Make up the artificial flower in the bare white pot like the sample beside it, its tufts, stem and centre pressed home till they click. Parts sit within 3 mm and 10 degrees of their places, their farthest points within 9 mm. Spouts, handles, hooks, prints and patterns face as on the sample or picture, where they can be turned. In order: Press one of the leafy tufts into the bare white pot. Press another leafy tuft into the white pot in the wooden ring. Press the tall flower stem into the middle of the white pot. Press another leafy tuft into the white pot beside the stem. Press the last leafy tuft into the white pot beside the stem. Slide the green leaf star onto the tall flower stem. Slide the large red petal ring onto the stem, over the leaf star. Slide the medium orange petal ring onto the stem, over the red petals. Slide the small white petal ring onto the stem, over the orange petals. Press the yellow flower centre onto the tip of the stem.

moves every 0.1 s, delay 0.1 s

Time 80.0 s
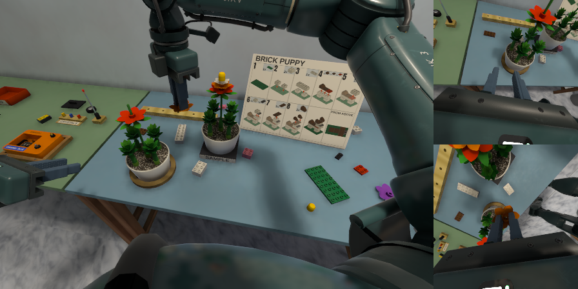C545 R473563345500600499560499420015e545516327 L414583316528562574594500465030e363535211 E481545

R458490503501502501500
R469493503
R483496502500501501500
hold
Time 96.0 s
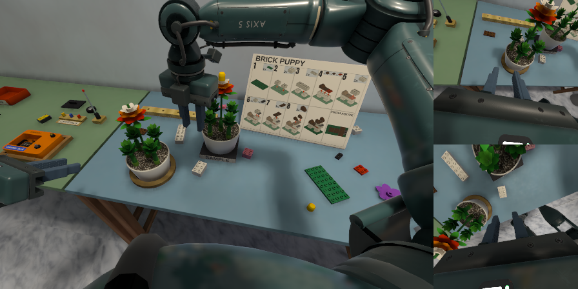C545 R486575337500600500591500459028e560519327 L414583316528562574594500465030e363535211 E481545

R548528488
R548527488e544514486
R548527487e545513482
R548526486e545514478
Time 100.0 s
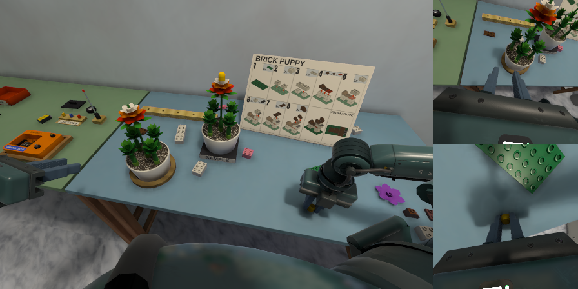C545 R563625309500600500591500459018e623543274 L414583316528562574594500465030e363535211 E481545

R483479516500495500500
R473481524500492500500
R464480527500491500500
R458477525500491500500e473488551 Le501500500
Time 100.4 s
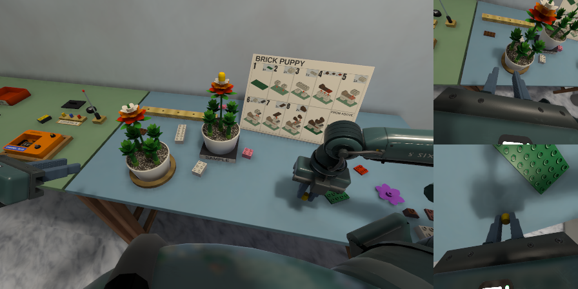C545 R557617316500600500594500465018e621543282 L414583316528562574594500465030e363535211 E481545

R455475521500492500500
R454473517500493500500
R453473513500494501500
R453472511500495501500
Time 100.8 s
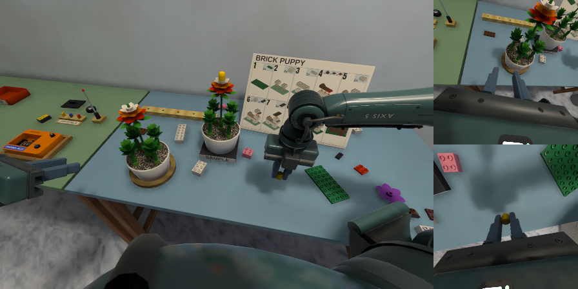C545 R538606325501600500597499477018e608536303 L414583316528562574594500465030e363535211 E481545

R453472510500495501500
R453472509500495500500e458480528
R453472508500496500500e457480524
R452472508500496500500e457481520
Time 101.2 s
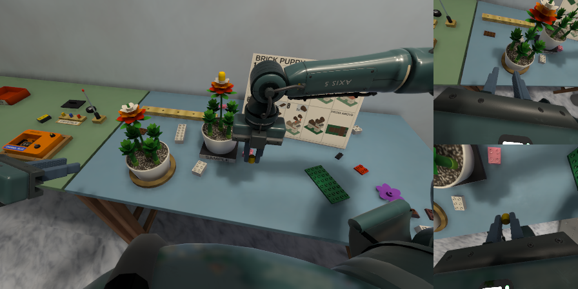C545 R518594330500600500599500485018e591529317 L414583316528562574594500465030e363535211 E481545

R453474509500496500500
R452474510500497501500
R452474510500497501500
R452474510501497500500
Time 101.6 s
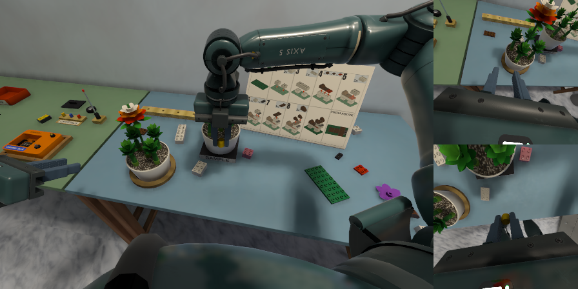C545 R497583334500600499599500490018e571522325 L414583316528562574594500465030e363535211 E481545

R452475511501497500500
R451475511500497501500
R452475511500497501500e451489497
R452475512501497500500e449489493
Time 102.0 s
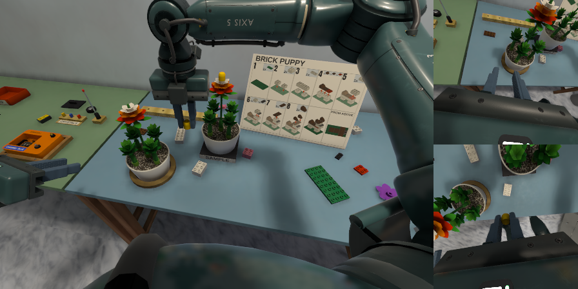C545 R477571338500600499600500494018e551518327 L414583316528562574594500465030e363535211 E481545

R452476512501497500500e447492489
R455478511
R463482510501498501500
R473486507
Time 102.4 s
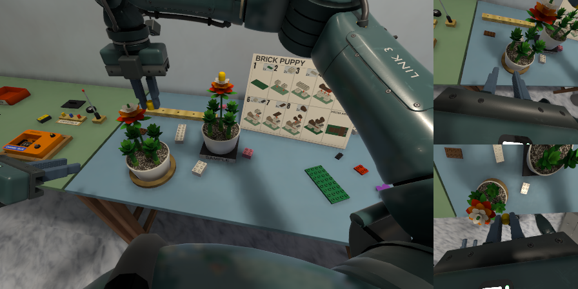C545 R457561343500600499600499498018e528514323 L414583316528562574594500465030e363535211 E481545

R486493504
R496498502500500500500
hold
hold
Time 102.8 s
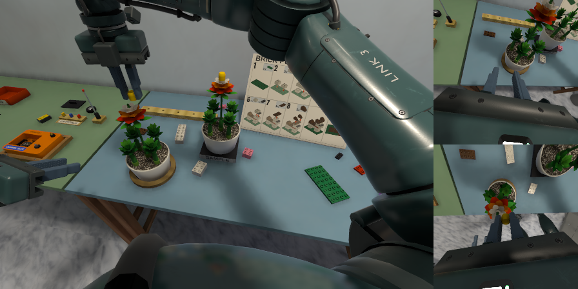C545 R449557345500600500600500500018e519514320 L414583316528562574594500465030e363535211 E481545

hold
hold
R494501500
R487502501
R486505500
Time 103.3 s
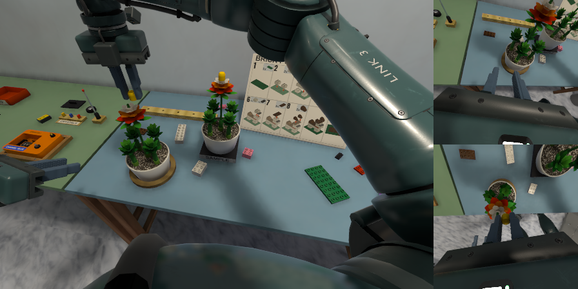C545 R448557345500600500600500500018e518514319 L414583316528562574594500465030e363535211 E481545

R491507500
R496508501
R498508501
R499508500
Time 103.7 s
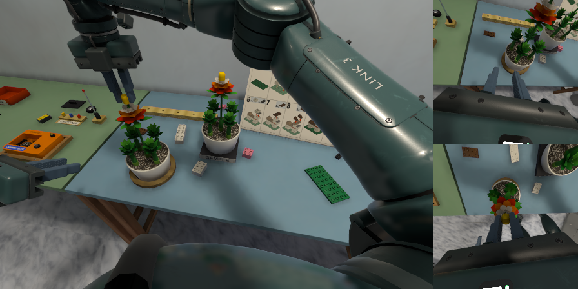C545 R444560346500600500600500500018e513516318 L414583316528562574594500465030e363535211 E481545

R500507499
R501509500
R501511500
R500513500
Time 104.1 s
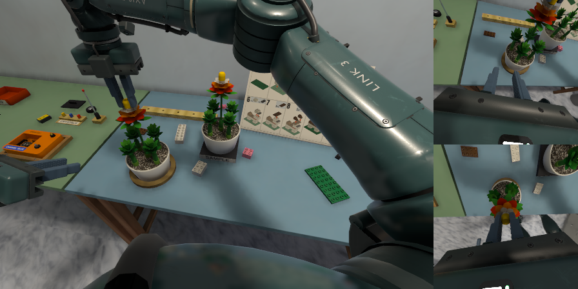C545 R444563345500600500600500500018e514518319 L414583316528562574594500465030e363535211 E481545

R500515500
R500516500
hold
hold
R500509500
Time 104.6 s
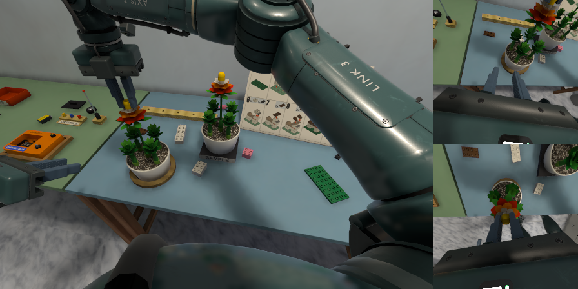C545 R444563346499600501600501500018e514518319 L414583316528562574594500465030e363535212 E481545

R500502500499500499511
R500500500
hold
hold
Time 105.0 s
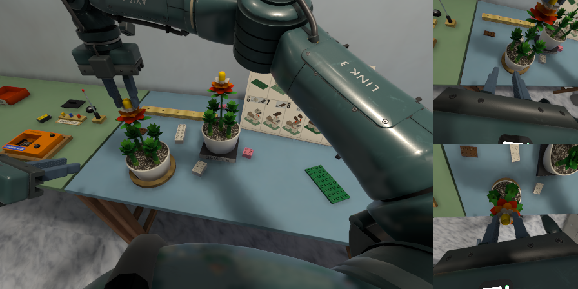C545 R444563345500600500600500500029e514518319 L414583316528562574594500465030e363535211 E481545

R500497500
R501490500
R503483500
R512480502
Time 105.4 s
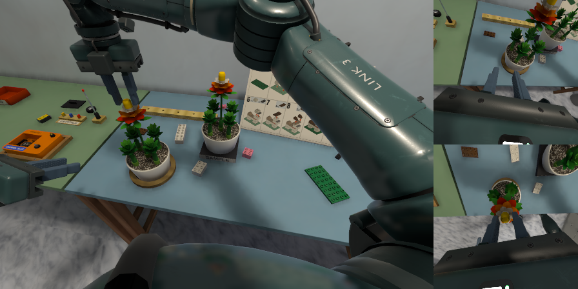C545 R445560345500600500600500500029e514517318 L414583316528562574594500465030e363535211 E481545

R523480504
R534480506
R541481508
R544483509
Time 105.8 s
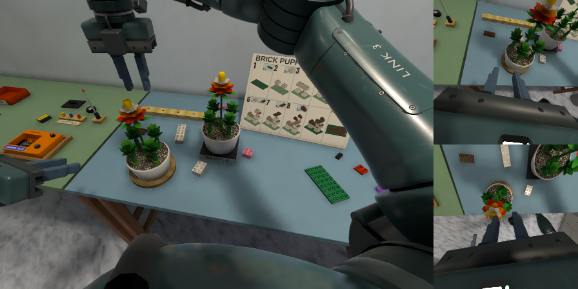C545 R456552347499600500600501500029e522512320 L414583316528562574594500465030e363535211 E481545

R543485508e539490506
R535489505e531491503
R524492502
R512496501
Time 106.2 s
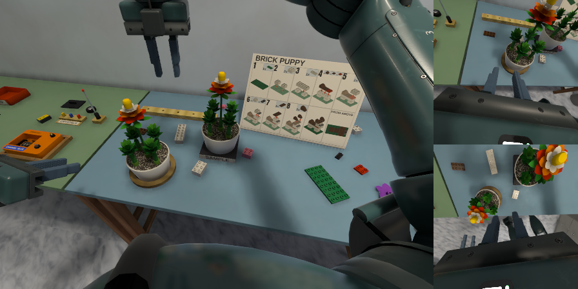C545 R472546350499600500600501500029e539508323 L414583316528562574594500465030e363535211 E481545

hold
hold
hold
hold
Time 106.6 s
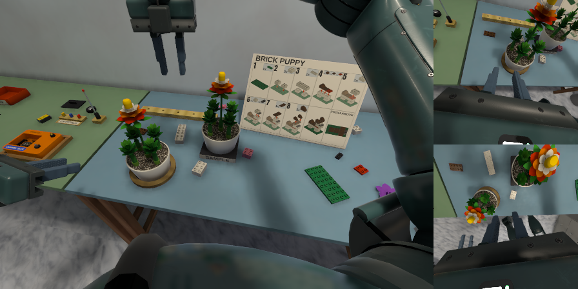C545 R474545350500600500600500500029e542508323 L414583316528562574594500465030e363535211 E481545

hold
hold
hold
hold
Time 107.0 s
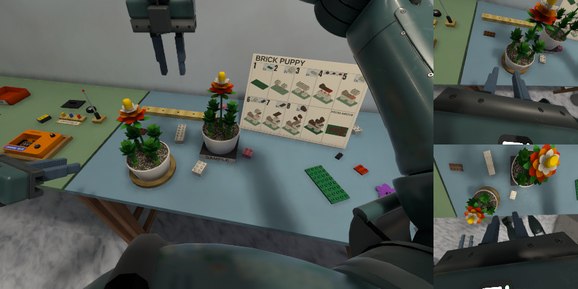C545 R474545350500600500600500500029e542508323 L414583316528562574594500465030e363535211 E481545

hold
hold
hold
hold
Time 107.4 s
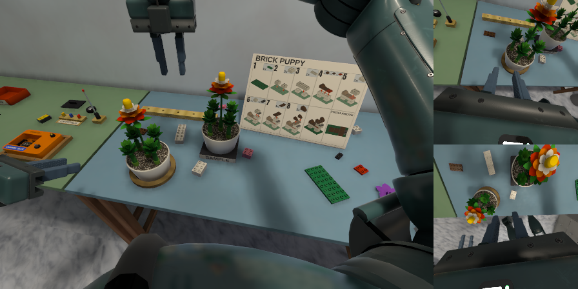C545 R474545350500600500600500500029e542508323 L414583316528562574594500465030e363535211 E481545

done
